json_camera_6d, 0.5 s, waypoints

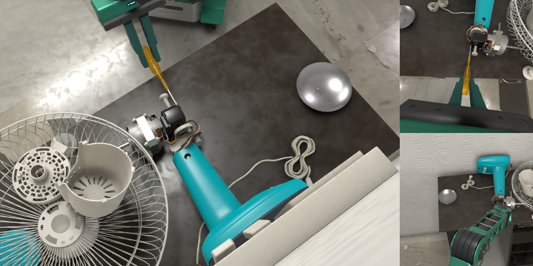R -108 -161 961, 20 62 76, -88 46 -15, 17. Camera 901, 0 -35 -94
{"arm": {"position": [-0.108, -0.161, 0.961], "rotation": [0.440, 0.633, -0.637, -0.876, 0.457, -0.151], "gripper": 0.017}}

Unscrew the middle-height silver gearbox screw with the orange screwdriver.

{"arm": {"position": [-0.103, -0.160, 0.962], "rotation": [0.677, 0.529, -0.512, -0.666, 0.143, -0.733], "gripper": 0.000}}
